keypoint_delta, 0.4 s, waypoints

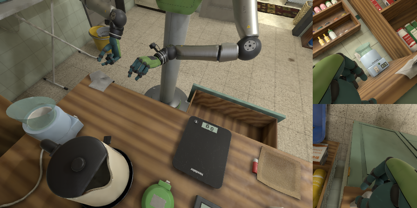R -268 499 588, -67 31 -68, 38 92 4, 4, tips 15 33 125, 16 61 125, 6 43 74, -10 40 66, -21 39 59. L -93 486 475, -59 62 -51, 47 78 40, 23, tips 15 -20 124, 15 -73 126, 6 -43 75, -10 -41 66, -21 -40 59. Camera 1388, 2 83 55, 100 -2 0

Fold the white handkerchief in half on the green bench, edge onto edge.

R525490487568497450558506464t500499500i500500500m500501499r500500500l500500500 L500500500498496498503503502t500500500i499500500m500500499r500500500l500500500
